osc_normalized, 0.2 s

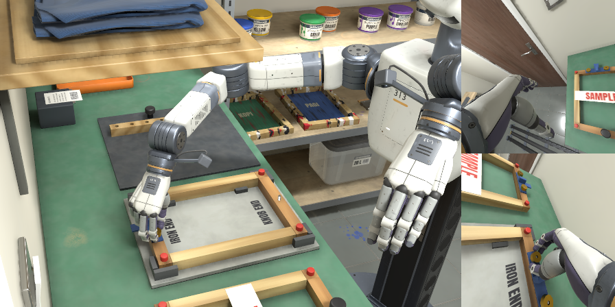R 697 -261 63, -1 0 -100, 87 50 -1, 28, tips 15 25 125, 24 68 125, 7 69 125, -10 40 64, -22 40 57. L 611 254 412, 0 0 -100, -97 -24 0, 96, tips 15 12 123, 21 -106 124, 4 -106 125, -13 -107 122, -28 -104 102. Base. Camera 1209 550 924, -56 -62 -56, -76 65 5

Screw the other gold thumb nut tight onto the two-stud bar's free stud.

[0.004, -0.002, 0.000, -0.007, 0.007, 0.459, 0.57, 0.001, 0.037, 0.000, 0.000, -0.016, 0.006, 0.000, -0.035, -0.001, 0.000, 0.000, 0.000, 0.005, -0.006, 0.007, 0.000, 0.000, 0.000, 0.000, 0.000, 0.000, -1.00, 0.000, 0.000, 0.000, 0.000, 0.000, 0.000, 0.000, 0.000, 0.000, 0.000, 0.000, 0.000, 0.000, 0.000, 0.000, 0.000, 0.000, 0.000]
